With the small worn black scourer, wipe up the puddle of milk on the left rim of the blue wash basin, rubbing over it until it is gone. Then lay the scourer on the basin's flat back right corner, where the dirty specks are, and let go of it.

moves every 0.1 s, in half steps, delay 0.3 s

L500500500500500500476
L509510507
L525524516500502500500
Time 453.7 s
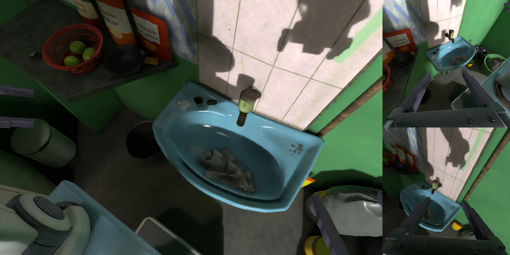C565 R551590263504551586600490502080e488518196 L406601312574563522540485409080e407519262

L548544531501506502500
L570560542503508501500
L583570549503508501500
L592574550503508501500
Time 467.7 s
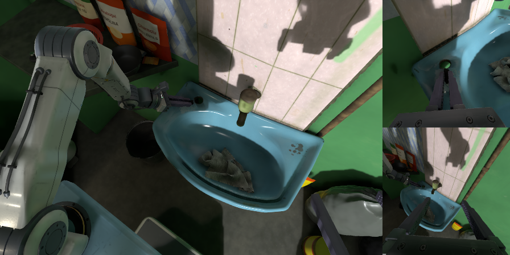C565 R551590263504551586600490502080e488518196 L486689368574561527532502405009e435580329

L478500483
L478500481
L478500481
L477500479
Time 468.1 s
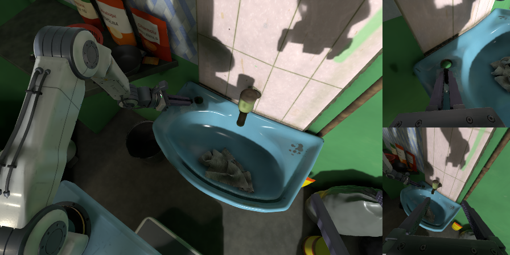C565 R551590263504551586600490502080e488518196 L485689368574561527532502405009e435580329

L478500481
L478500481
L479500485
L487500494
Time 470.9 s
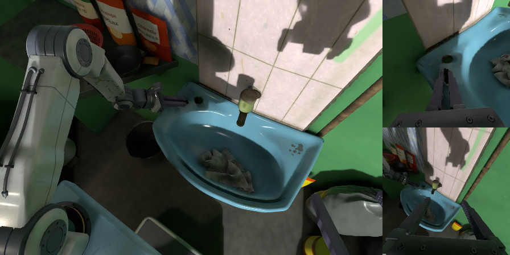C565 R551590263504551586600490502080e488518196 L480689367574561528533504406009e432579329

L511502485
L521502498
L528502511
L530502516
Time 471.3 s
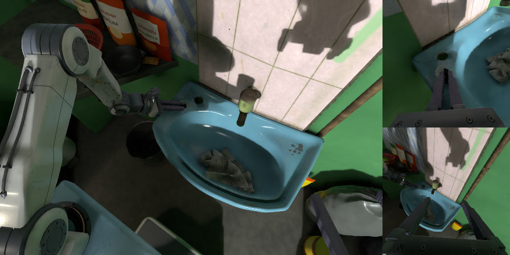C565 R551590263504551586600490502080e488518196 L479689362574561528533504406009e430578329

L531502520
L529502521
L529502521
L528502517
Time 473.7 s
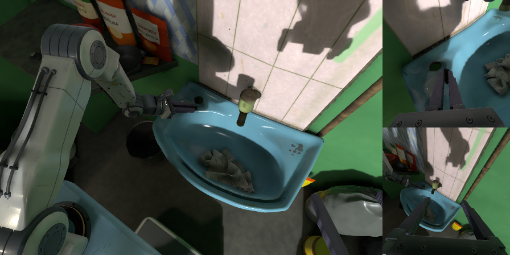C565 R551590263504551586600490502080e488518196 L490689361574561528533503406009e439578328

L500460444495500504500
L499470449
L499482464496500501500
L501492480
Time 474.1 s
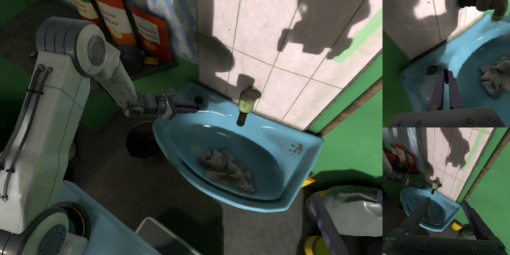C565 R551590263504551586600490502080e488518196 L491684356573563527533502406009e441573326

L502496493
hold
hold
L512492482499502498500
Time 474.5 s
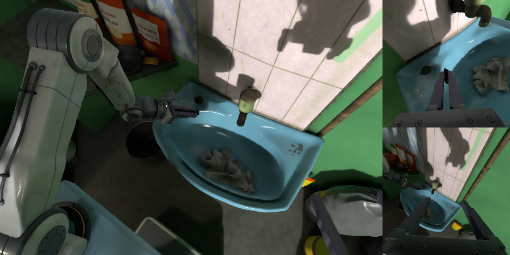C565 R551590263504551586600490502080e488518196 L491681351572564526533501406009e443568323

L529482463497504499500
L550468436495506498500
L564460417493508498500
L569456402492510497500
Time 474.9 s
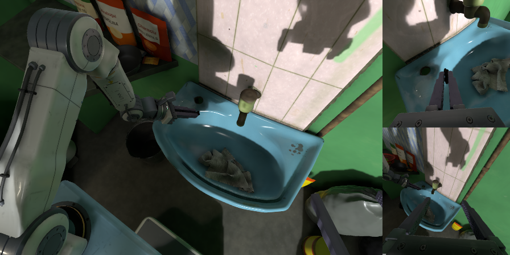C565 R551590263504551586600490502080e488518196 L492681349573564525532500405009e443567323

L572458397493510498500
L569460396494510500500
L571464395494510502500
L574468398497510503500
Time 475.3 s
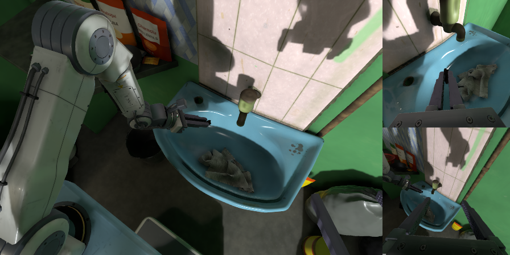C565 R551590263504551586600490502080e488518196 L503674335574564519528496404009e451561317

L583476404498510505500
L596488420500508506500
L607498439500504506500
L617510463502502506500
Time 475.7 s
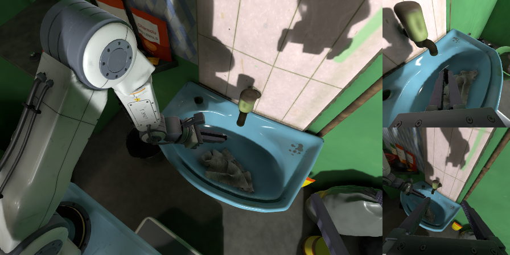C565 R551590263504551586600490502080e488518196 L515668318574566513523494403009e462554306

L621518481502500506500
L623524497501498504500
L624528505501496502500
L624532514
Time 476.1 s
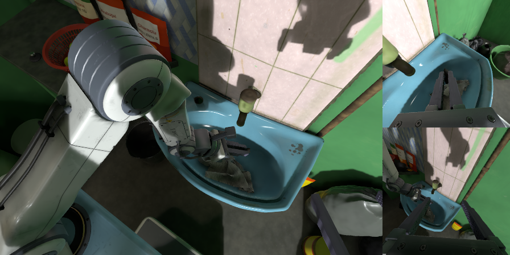C565 R551590263504551586600490502080e488518196 L533668308572568512520495402009e475552293

L621536520502498499500
L620538527
L614542529503500497500
L602544531505502496500
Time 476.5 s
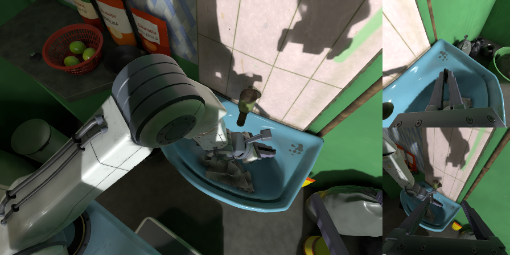C565 R551590263504551586600490502080e488518196 L554673309571569513522496403009e484559287

L584544530505504496500
L564540527506504498500
L547536522506504498500
L529530514504504499500
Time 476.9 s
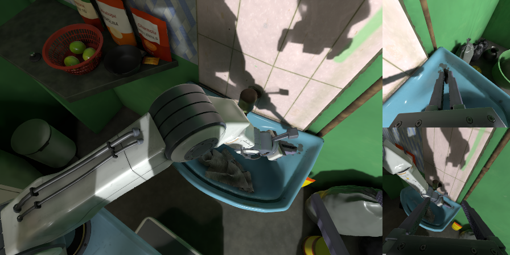C565 R551590263504551586600490502080e488518196 L573680314572568514521497402009e492573286

L516526509
L506520504
L503516503
hold
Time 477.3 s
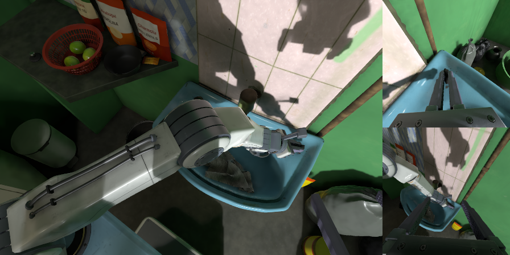C565 R551590263504551586600490502080e488518196 L581686317573567514519500402009e495585287

hold
hold
hold
L499500498500500500523
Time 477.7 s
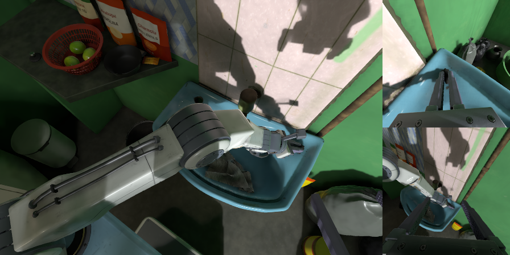C565 R551590263504551586600490502080e488518196 L582689318573567514519500402009e495589288

hold
hold
hold
L500498500
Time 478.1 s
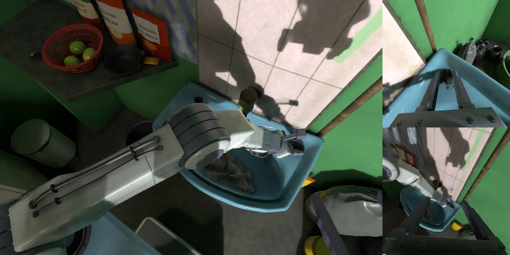C565 R551590263504551586600490502080e488518196 L582689318573567514519500402032e495589288

L498494501
L498486501
L496476500
L486464497
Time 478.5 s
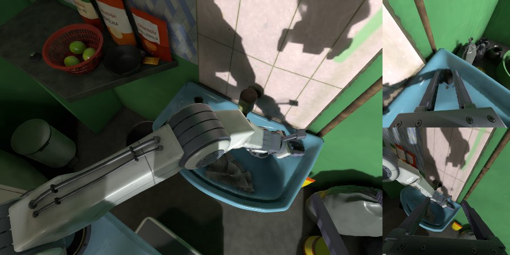C565 R551590263504551586600490502080e488518196 L582689318573567514519500402032e495588288

L470452494
L454444492
L444444489
L444450489
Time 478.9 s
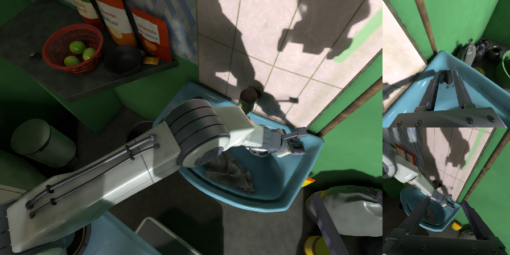C565 R551590263504551586600490502080e488518196 L581685317573567514519500402032e495585287

L451460491
L466472494
L481484496
hold
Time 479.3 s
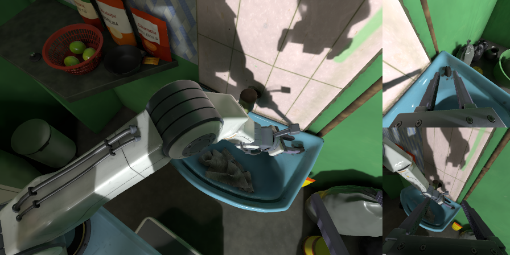C565 R551590263504551586600490502080e488518196 L572676316573567514519500402032e491572287

hold
hold
hold
hold
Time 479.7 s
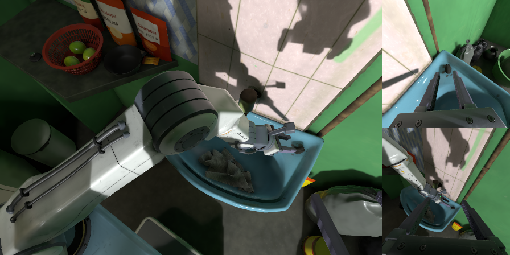C565 R551590263504551586600490502080e488518196 L568673315573567514519500402032e489567287

hold
hold
hold
hold
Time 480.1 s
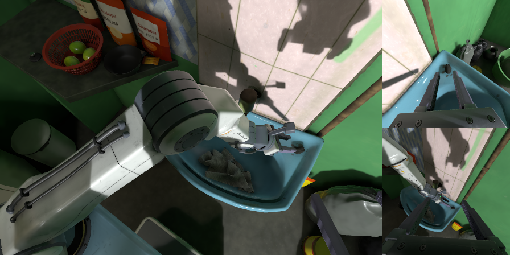C565 R551590263504551586600490502080e488518196 L568673315573567514519500402032e489567287

hold
hold
hold
hold
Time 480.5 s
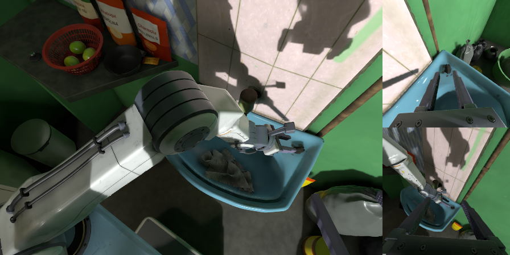C565 R551590263504551586600490502080e488518196 L568673315573567514519500402032e489567287

hold
hold
hold
hold
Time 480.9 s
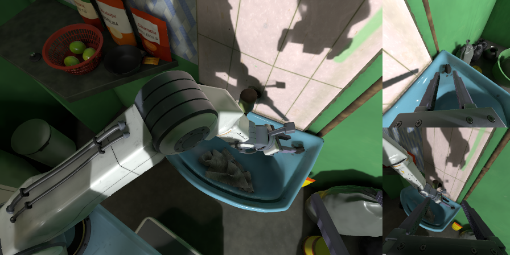C565 R551590263504551586600490502080e488518196 L568673315573567514519500402032e489567287

done
